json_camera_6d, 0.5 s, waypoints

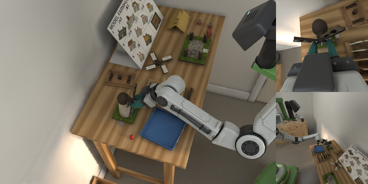R -8 43 1216, -65 27 71, 35 -72 60, 36. Camera 1983, -8 -55 -83
{"arm": {"position": [-0.008, 0.043, 1.216], "rotation": [-0.676, -0.636, -0.371, 0.350, -0.721, 0.598], "gripper": 0.036}}

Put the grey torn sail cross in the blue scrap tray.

{"arm": {"position": [-0.008, 0.043, 1.216], "rotation": [-0.676, -0.636, -0.371, 0.350, -0.721, 0.598], "gripper": 0.000}}
